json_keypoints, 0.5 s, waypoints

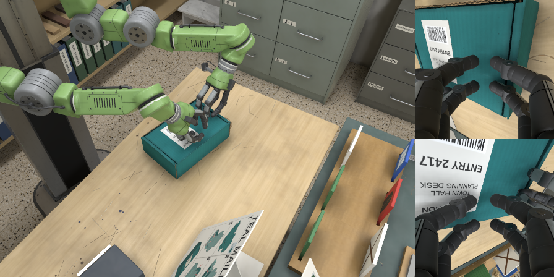R 538 267 102, 7 57 -82, -33 79 52, 16, tips 17 -17 147, 18 15 146, -18 15 147, -18 -15 146. L 497 349 94, 2 -55 -83, 2 83 -55, 12, tips 18 13 146, 18 -15 146, -18 -14 146, -18 14 146. Base. Camera 1067 -225 934, -45 45 -77, 70 71 1
{"right": {"points": [529.3, 199.3, 200.4, 543.6, 253.4, 92.8, 531.8, 281.4, 111.2], "thumb": [17.3, -16.9, 146.8], "index": [18.4, 14.7, 146.5], "middle": [-18.4, 14.5, 146.6], "ring": [-18.4, -14.8, 146.4]}, "left": {"points": [494.5, 415.7, 193.8, 497.0, 362.8, 84.9, 496.5, 335.9, 102.7], "thumb": [18.3, 13.5, 146.3], "index": [18.4, -14.8, 146.5], "middle": [-18.4, -14.4, 146.3], "ring": [-18.4, 14.1, 146.5]}, "base": [0.0, 0.0, 0.000]}

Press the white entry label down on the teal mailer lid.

{"right": {"points": [459.3, 201.2, 190.9, 475.3, 251.1, 80.5, 460.1, 286.8, 103.8], "thumb": [17.4, -26.7, 149.8], "index": [18.4, 15.0, 146.6], "middle": [-18.4, 14.9, 146.7], "ring": [-18.4, -15.1, 146.5]}, "left": {"points": [494.3, 415.8, 186.7, 496.4, 367.7, 74.5, 495.8, 330.0, 99.8], "thumb": [18.2, 26.5, 150.1], "index": [18.4, -15.3, 146.8], "middle": [-18.4, -14.8, 146.4], "ring": [-18.4, 23.5, 149.5]}, "base": [-0.1, 0.0, 0.000]}
